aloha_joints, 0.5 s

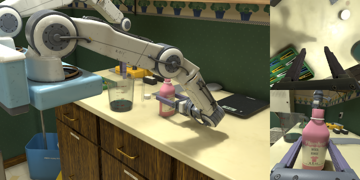R joints 14 101 43 83 95 36, 802 -67 980, 9 100 -1, 100 -9 0, 65. L joints 8 67 62 0 51 147, 839 260 994, 0 0 -100, -43 -90 0, 53. Torso joints 897. Camera -27 -849 1399, 61 72 -33, 76 -65 -1
[0.133, 1.167, 1.088, 0.000, 0.890, 2.559, 0.66, 0.244, 1.771, 0.742, 1.443, 1.655, 0.622, 0.81, 0.897]

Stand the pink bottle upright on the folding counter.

[0.133, 1.166, 1.088, 0.000, 0.890, 2.559, 0.66, 0.244, 1.788, 0.715, 1.444, 1.656, 0.631, 1.00, 0.897]
